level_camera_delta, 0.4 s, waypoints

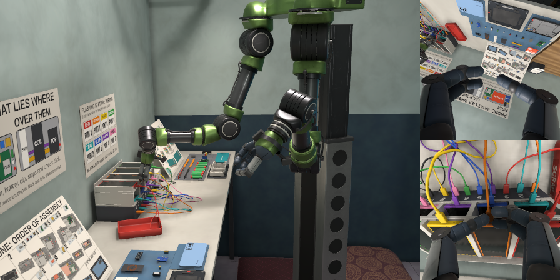R -304 590 1803, -19 98 11, -10 9 -99, 3, tips 0 -9 129, 12 11 131, -12 11 131. L 64 339 1093, -68 68 28, -13 26 -96, 20, tips 0 19 129, 12 -18 130, -12 -18 131. Base. Camera 735, -1 23 97, 100 3 0

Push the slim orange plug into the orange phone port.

R498500500500501501497t500517487i500487492m500487492 L498500500500500500499t500500501i500499500m500500500
